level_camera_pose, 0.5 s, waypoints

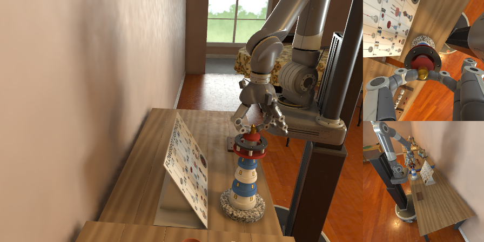R 245 424 806, 1 100 0, 95 -1 30, 19, tips 0 -24 157, 30 104 173, 0 19 159, -30 104 172. Base. Camera 759, 0 43 90, 100 -1 0
R561606452501600500595499530019t500500500i500500500m500500500r500500500 B500500500

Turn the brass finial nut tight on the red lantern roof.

R561607451500600500599500485005t500517491i500505496m500473484r500493503
